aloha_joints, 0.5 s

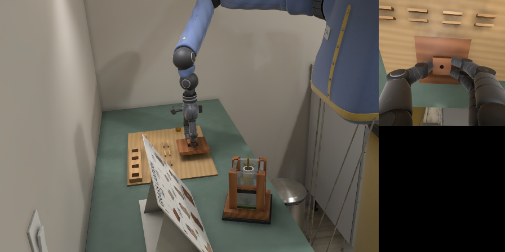R joints 94 46 -120 116 -63 -10 -117, 634 -266 77, 1 0 -100, 6 -100 0, 38, tips 0 -31 176, 15 30 178, -15 30 178. Torso joints 877. Base. Camera 708 1293 850, -4 -91 -41, -100 7 -6
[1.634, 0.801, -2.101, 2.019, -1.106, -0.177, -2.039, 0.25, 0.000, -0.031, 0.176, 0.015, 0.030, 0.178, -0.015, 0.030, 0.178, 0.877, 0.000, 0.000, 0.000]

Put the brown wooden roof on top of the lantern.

[1.709, 0.637, -2.066, 2.187, -1.171, -0.155, -2.098, 0.15, 0.000, -0.008, 0.168, 0.015, 0.013, 0.172, -0.015, 0.012, 0.173, 0.878, 0.000, 0.000, -0.001]
